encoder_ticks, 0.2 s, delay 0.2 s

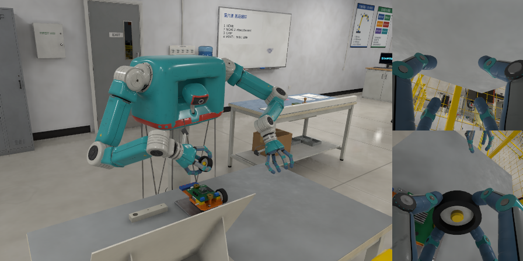R joints 0 28 0 121 82 -82 48, 353 -196 1064, 19 84 -52, 94 -31 -15, 52, tips 0 -33 123, 32 0 123, 0 32 123, -33 0 123. L joints 45 50 -74 114 20 -63 51, 467 185 966, 60 -14 -79, -62 54 -57, 70, tips 0 42 123, 42 0 123, 0 -42 123, -42 0 123. Torso joints 625. Base. Camera 1020 -916 1498, -67 68 -30, 71 71 2
2048,2372,2049,3420,2977,1112,2590,52,0,-33,123,32,0,123,0,32,123,-33,0,123,2562,2614,1205,3341,2271,1330,2626,70,0,42,123,42,0,123,0,-42,123,-42,0,123,625,0,0,2048

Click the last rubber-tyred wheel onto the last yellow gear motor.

1999,2332,2100,3140,3145,1104,2452,37,0,-20,118,8,0,114,0,9,114,-9,0,114,2562,2614,1205,3341,2271,1330,2626,70,0,42,123,42,0,123,0,-42,123,-42,0,123,625,0,0,2048
